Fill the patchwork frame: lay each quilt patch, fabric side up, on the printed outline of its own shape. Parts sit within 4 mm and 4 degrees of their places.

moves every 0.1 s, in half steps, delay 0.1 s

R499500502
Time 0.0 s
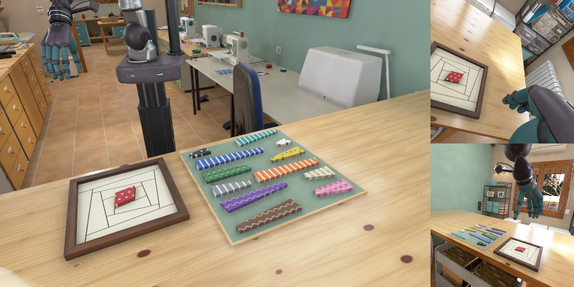C531 R388552455500600500509500400096t515488623i521606624m504606625r487607622l472604602e413456552

Rm500498500
Ri498500500m500481499r500489501l500498501
Ri496500500m500456485r500458494l502476507
Ri495500500m502445462r502437467l506446496
Rm502460457r503451448l507440468
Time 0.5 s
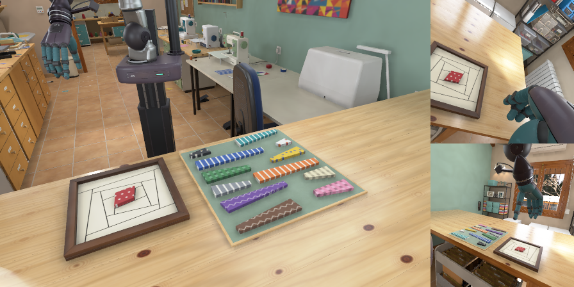C531 R388552455500600500509500400080t515488623i517606624m504560608r488561612l474575609e413456552

Ri498500500m502484470l505463455
Rl501490466
Rm500499494l500500486
Rm500500495r500500495l500501494
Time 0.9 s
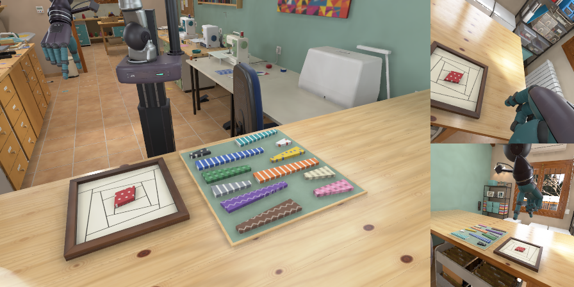C531 R388552455500600500509500400072t515488623i515605624m506544578r490540571l478538563e413456552

Rm500500497 B502503505
B508510519
B514519536
B520528551
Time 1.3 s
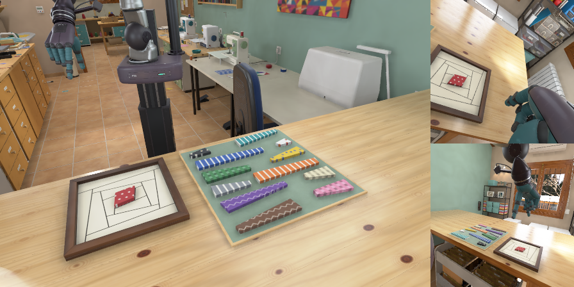C531 R398552452500600500515500401072t515488623i515605624m506544575r490540566l479539560e418456549

B523533559
B523534562
B521531557
B518525547
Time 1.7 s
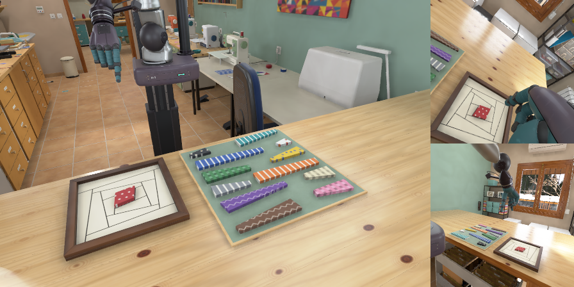C531 R437552442500600500532500405072t515488623i515606624m506544575r490540566l479539560e437456542

B512517532
B505507515
hold
R492498502
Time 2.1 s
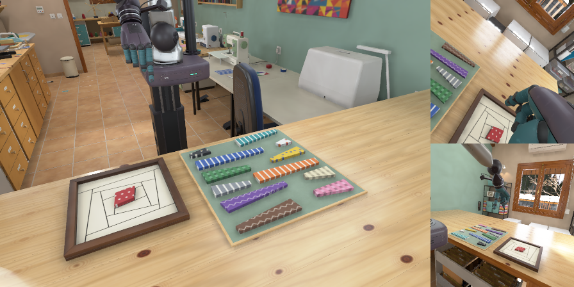C531 R449552442500600500538500407072t515488623i515606624m506544575r490540566l479539560e444456541

hold
hold
hold
hold
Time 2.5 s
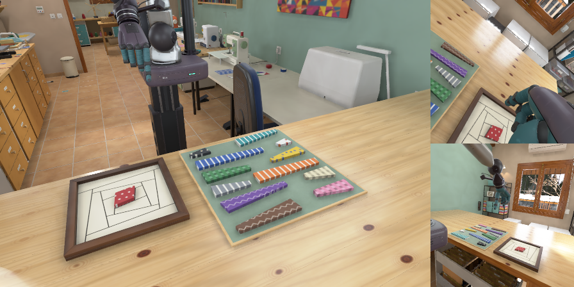C531 R448552441500600500538500407072t515488623i515606624m506544575r490540566l479539560e444456541

hold
R506526501t500504501i500496501
R520554503t500512501i500489501
R546584505t500512501i500487501
R573602507t500511499i500487495
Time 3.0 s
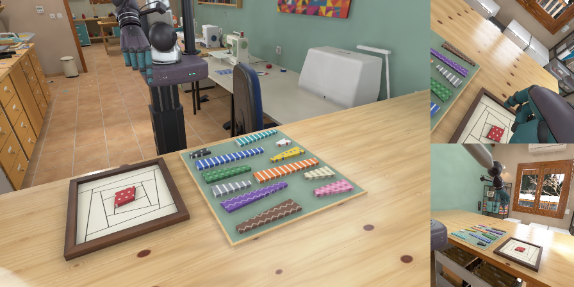C531 R450557441500600500538500407059t515496624i515597625m506544575r490540566l479539560e442456537

R592610507500502500500t500510493i500487487
R600612510t500512486i500488484
R601610511t501511484i500497492
R603610512500502500500t500504491i500498495
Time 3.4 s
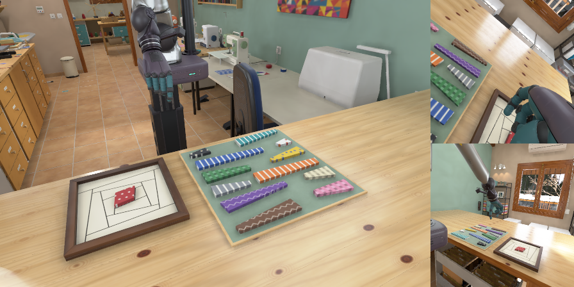C531 R466576442500600501537501407035t516512614i516579611m506544575r490540566l479539560e440459521

R604608510498502499500t499502498i500499500
R607606510498502499500t500505500i501494498m500500498r500501498l500500498
R609604511498502499500t500502499i500499499m500500499r500501500l500500499
R609604511498502499500t501505498i501496498m500500498r500500498l500500498
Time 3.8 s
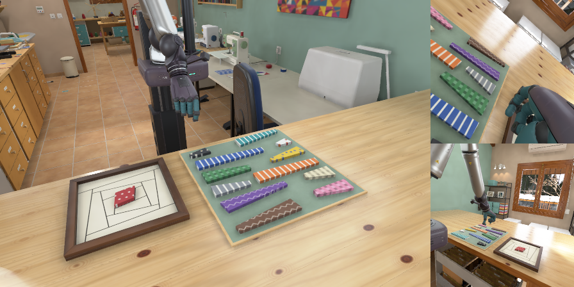C531 R484595444500600501536501407028t516517609i516576609m506544574r490540565l478539559e437470497

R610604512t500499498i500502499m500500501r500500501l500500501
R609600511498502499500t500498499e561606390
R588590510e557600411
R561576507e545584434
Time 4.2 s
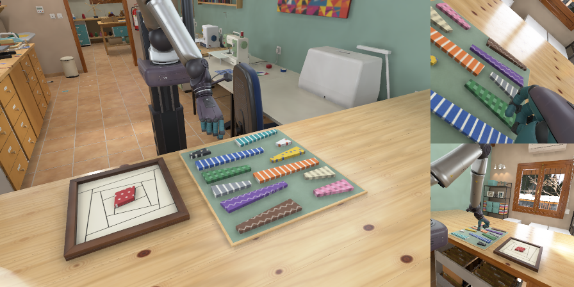C531 R503613445500600500535500406029t516517607i516577607m506544574r490540566l478539559e446488477

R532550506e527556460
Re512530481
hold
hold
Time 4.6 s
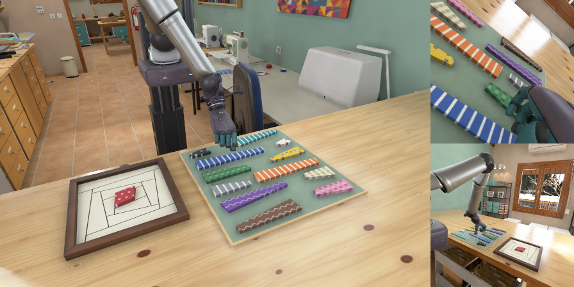C531 R509621446500600500535500406030t516516607i516578607m506544574r490541566l478539560e450495473

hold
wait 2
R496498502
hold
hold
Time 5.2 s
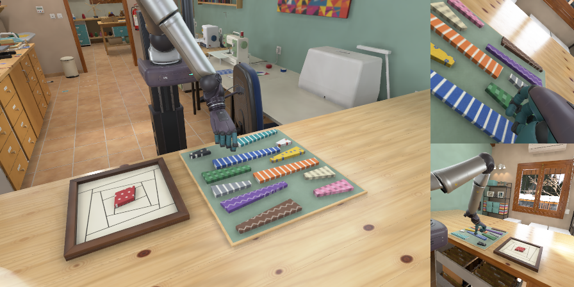C531 R509621446500600500535500406030t516516607i516578607m506544574r490541566l478539560e450495473

hold
R513502501
R533506499
R558510498500502500500
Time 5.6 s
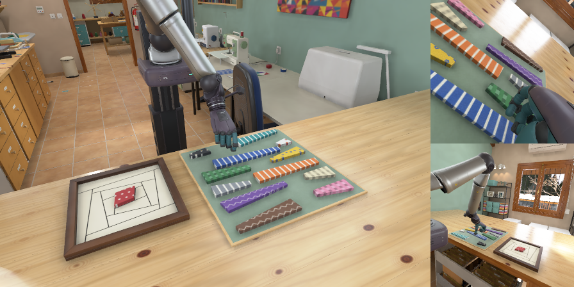C531 R511622446500600500535500406030t516516607i516578607m506544574r490541566l478539560e451495472

R572510497
R569510498e555524494
R558508498e544522494
R533506499e526516495
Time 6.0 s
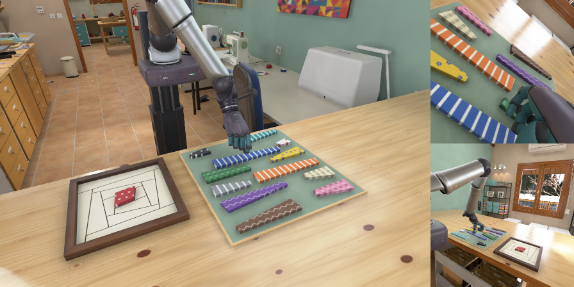C531 R522624445500600500534500406030t516516607i516578607m506544574r490541566l478539560e461499471

Re513508498
hold
R499498502
hold
hold
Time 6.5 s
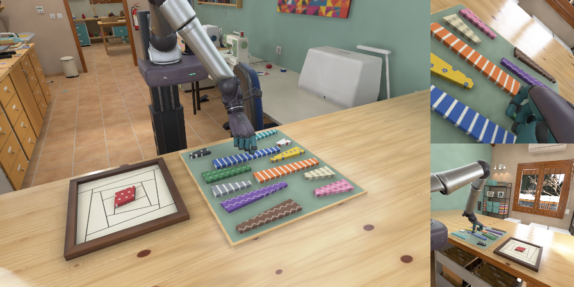C531 R525624445500600500534500406030t516516607i516578607m506544574r490541566l478539560e462500471

R498500503
R496502507
R495506511
R495508511
R494508513
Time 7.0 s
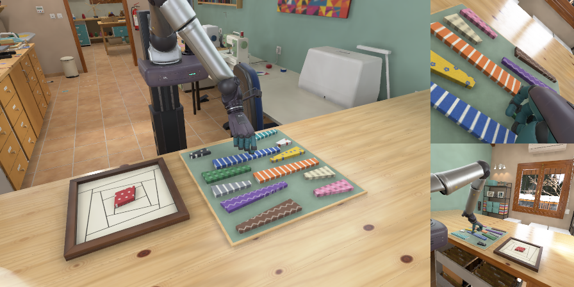C531 R524625446500600500534500406030t516516607i516578607m506544574r490541566l478539560e462500471

R494506513
R494506513
R494506513
R495508509
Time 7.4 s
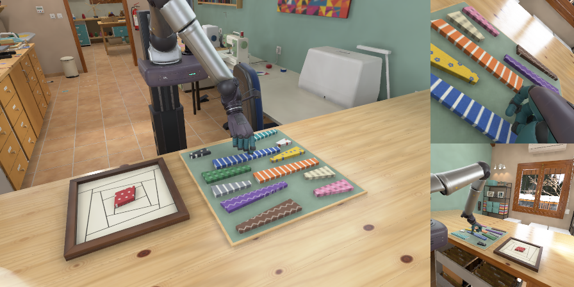C531 R524626448500600500534500406030t516516607i516578607m506544574r490541566l478539560e462501470

R497510505499500502500
R496514502
R497514501
R497514501
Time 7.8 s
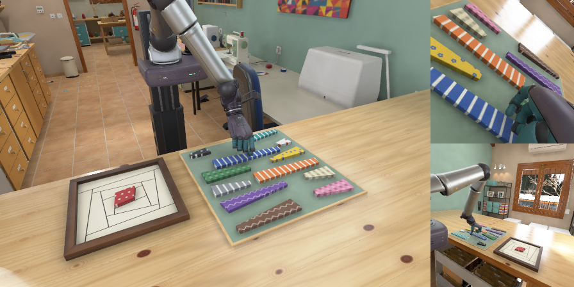C531 R523629449499600500534500406030t516516607i516578607m506544574r490541566l478539560e463503470

R497512501
R496512502
R496514502
R499514502
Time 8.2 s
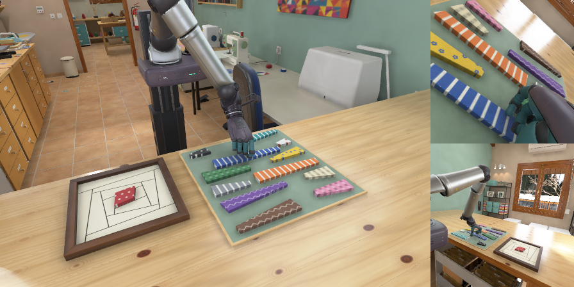C531 R523631449499600499534500406030t516516607i516577607m506544574r490541566l478539560e464505469

R497498501
R498496503
Ri500501502
hold
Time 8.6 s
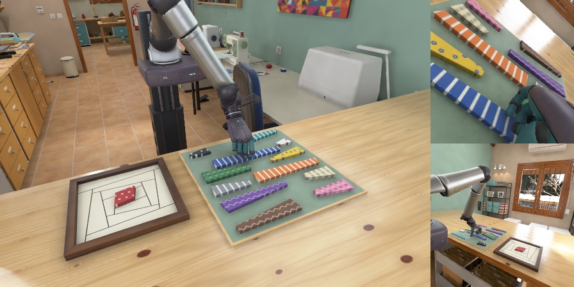C531 R523631449499600499534500406030t516516607i516577607m506544574r490541566l478539560e464505469

Ri500501501
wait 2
R499496494501500498500i499501501
R500494488
R501494479
R503498476
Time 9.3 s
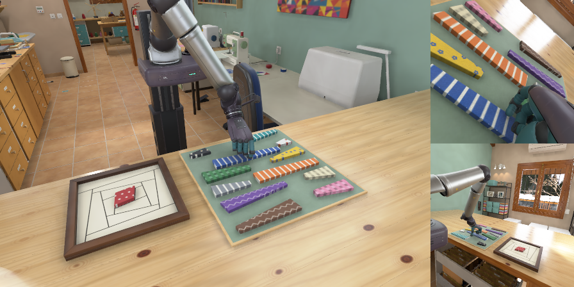C531 R524630447500600500534500406030t516516607i516578608m506544574r490541566l478539560e463504469

R503502480i500499499
R501506491
R499506497
R498504499
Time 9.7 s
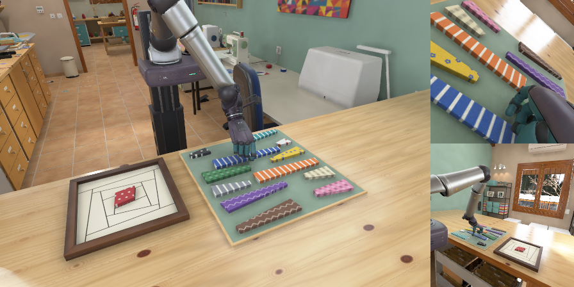C531 R524631444500600500534500406030t516516607i516578608m506544574r490541566l478539560e464505469

hold
hold
Rt500503499i500495500
Rt501505499i501495500
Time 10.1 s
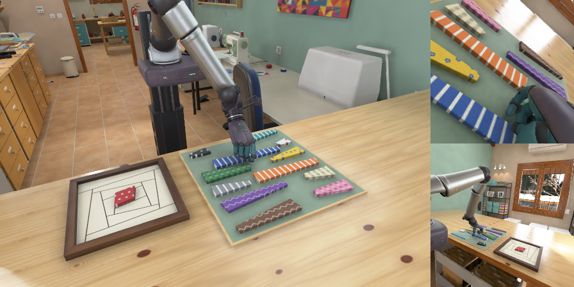C531 R524632444500600500534500406028t516517607i516576608m506544574r490541566l478539560e464506468

Ri501495500
Rt501504500i501495500
Ri500495500
Rt500502500i500495500
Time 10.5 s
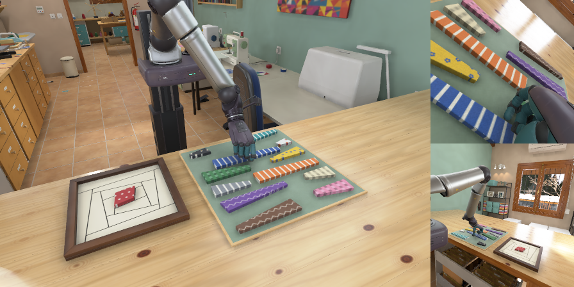C531 R524631444500600500534500406020t517522606i517569608m506544574r490541566l478539560e464506468

Rt500502500i500495500
Rt499500500i500499500
Rt500503499i501497498m500500498r500500498l501500498
Rt500504499i501496498m500500497r500500497
Rt500505499i501494498m500500497l501501497
Rm500500497r500500497
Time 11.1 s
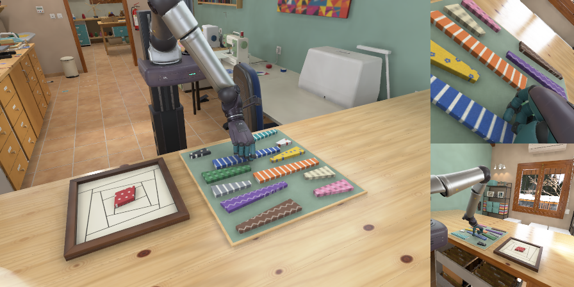C531 R524631444500600500534500406019t517523607i517569608m506544572r490540564l479539558e464506468

Rm500500497r500500497l501500498
Rm500500497r500500497l500500498
hold
Rm500500497r500500497l500500498
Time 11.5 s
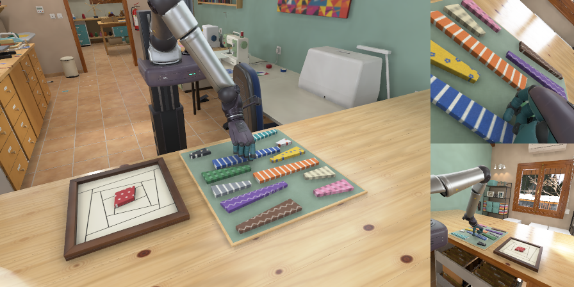C531 R524631444500600500534500406019t517523607i517569608m506544568r490540560l479540555e464505468

hold
R497488501m500500497r500501497l500501498
R497460501
R478436498t500505498m500501498l500501498
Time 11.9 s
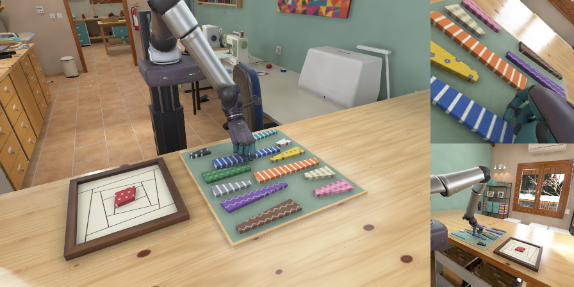C531 R524629444500600500534500406019t517523607i517569608m506544565r491541557l479541552e464504469

R438424490500498500500m500501498r499501499l500501499e439426530
R395434480501496498500
R365454471
R350476469500496500500r500501499
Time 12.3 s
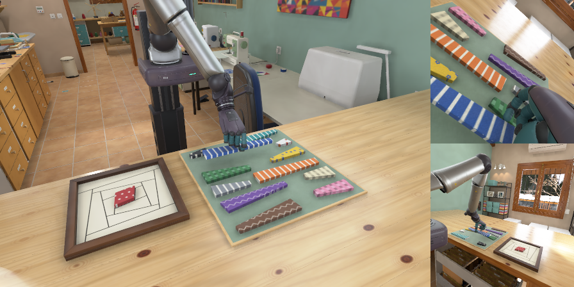C531 R510618441501600500536500407019t517523607i517569608m506545563r490542556l478542551e451492474

R347490469500496500500e376482518
R346496468500496500500e371494519
R346500468500496500500e369500525
R346500468500496500500e374504533
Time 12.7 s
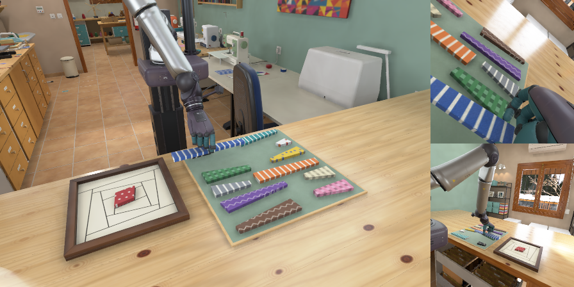C531 R484617435501600500538500407019t517523607i517569608m506545563r490543556l478542551e429490478

R346500468e377506539
R346498468500496500500
R346498468
R346500468500496500500
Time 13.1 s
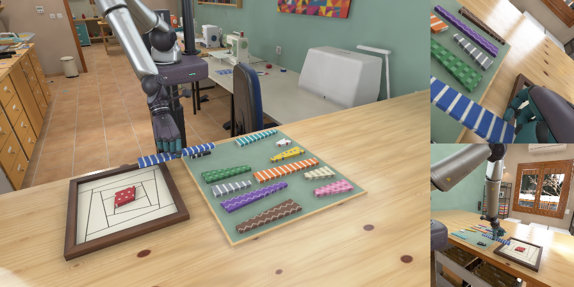C531 R458617429500600500540500408019t517523607i517569608m506545563r490543556l478542551e409491485

R347500469500496500500
R346500468
R346500468500496500500
R360506472
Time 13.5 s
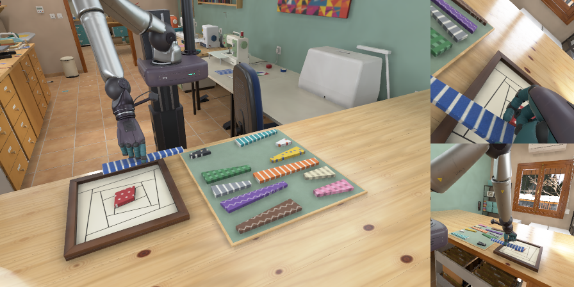C531 R432617423501600500542500409019t517523607i517569608m506545563r490543556l478542551e392495494

R387516477
R424522486
R459516494
hold
